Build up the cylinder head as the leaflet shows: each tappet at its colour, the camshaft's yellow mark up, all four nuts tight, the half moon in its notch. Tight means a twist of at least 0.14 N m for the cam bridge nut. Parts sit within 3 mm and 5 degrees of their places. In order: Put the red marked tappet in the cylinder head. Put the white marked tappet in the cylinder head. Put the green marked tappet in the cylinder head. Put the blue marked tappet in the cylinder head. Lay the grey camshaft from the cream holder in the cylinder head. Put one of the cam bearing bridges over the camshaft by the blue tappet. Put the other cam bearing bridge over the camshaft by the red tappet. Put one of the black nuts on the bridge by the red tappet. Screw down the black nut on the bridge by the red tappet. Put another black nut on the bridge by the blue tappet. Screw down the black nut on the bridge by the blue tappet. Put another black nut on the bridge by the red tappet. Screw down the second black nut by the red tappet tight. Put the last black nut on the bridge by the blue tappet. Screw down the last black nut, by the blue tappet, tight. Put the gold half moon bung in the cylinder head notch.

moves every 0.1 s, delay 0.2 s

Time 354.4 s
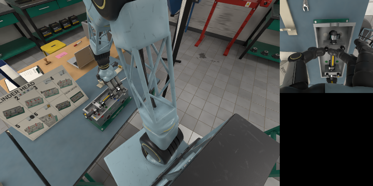C553 R452660388501600500577499436006t500485658i530595676m500514660r470594677e497510317

hold
hold
R499500500
R500500500500500500500
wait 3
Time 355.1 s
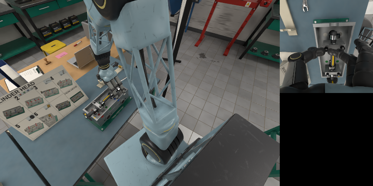C553 R452660388500600500577500436005t500485658i530595676m500513660r470594677e497510317

hold
R499500500t500502499m500494497
R498500500500497500500t500499500m500500501
R498500500500482500500m500501500
R498501501500466500500
R499501501500457500500t500498500m500501499
R500500501500455500500t500497500m500501499
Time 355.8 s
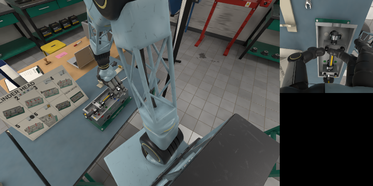C553 R451660388500600500586500449008t500484658i530595676m500515661r470594677e497510317

R500500500500455500500
R500500500500456500500m500501500
R500500500500456500500i500502499r500502499
R500500500500456501500
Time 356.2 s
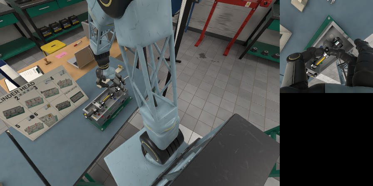C553 R451660388501600500598499520012t500481658i530595676m500517660r470594677e499510319

R500500500500456501500i500511495r500511494
R501500500500456500500i500516491m500499500r500517491
R500500500500456500500i500516490r500517490
R500500500500456500500i500515489r500516489
